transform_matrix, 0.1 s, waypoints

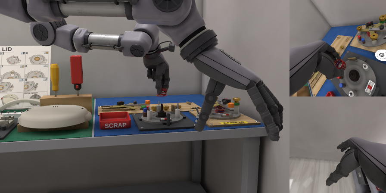R 623 -9 113, 0 0 -100, 100 0 0, 96, tips 15 -12 123, 26 105 124, 5 106 125, -16 106 122, -40 102 103. L 369 482 99, 1 0 -100, -5 -100 0, 29, tips 15 -24 124, 22 -69 125, 5 -67 125, -12 -41 57, -27 -39 53. Base. Camera 627 -523 253, -30 94 -17, 95 30 -1
right matrix: 0.000 1.000 0.000 0.623 1.000 0.000 0.000 -0.009 0.000 0.000 -1.000 0.113; gripper: 0.096; thumb: 0.015 -0.012 0.123; index: 0.026 0.105 0.124; middle: 0.005 0.106 0.125; ring: -0.016 0.106 0.122; little: -0.040 0.102 0.103
left matrix: 0.999 -0.054 0.005 0.369 -0.054 -0.999 -0.001 0.482 0.005 0.001 -1.000 0.099; gripper: 0.029; thumb: 0.015 -0.024 0.124; index: 0.022 -0.069 0.125; middle: 0.005 -0.067 0.125; ring: -0.012 -0.041 0.057; little: -0.027 -0.039 0.053
base: 0.000 0.000 0.000

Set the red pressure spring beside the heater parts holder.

right matrix: 0.000 1.000 0.000 0.622 1.000 0.000 0.000 -0.008 0.000 0.000 -1.000 0.113
left matrix: 0.999 -0.055 0.003 0.348 -0.055 -0.999 -0.001 0.557 0.003 0.001 -1.000 0.099; gripper: 0.015; thumb: 0.016 -0.035 0.122; index: 0.021 -0.062 0.124; middle: 0.005 -0.062 0.123; ring: -0.012 -0.042 0.056; little: -0.027 -0.040 0.051
base: 0.000 0.000 -0.001
